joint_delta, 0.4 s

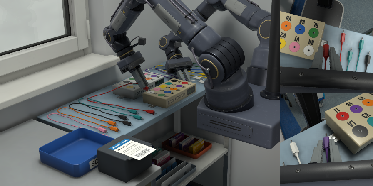R joints 15 70 12 69 -4 90 35, 419 -144 16, -73 40 -55, 49 87 0, 13. L joints -10 52 -6 82 -5 79 22, 436 129 89, -52 -9 -85, -17 99 0, 13. Torso joints 521. Base. Camera -623 1415 707, 60 -71 -36, -77 -63 -3

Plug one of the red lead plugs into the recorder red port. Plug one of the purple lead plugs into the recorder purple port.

R500500500500500500500487 L419472510504433421494487 B500500500
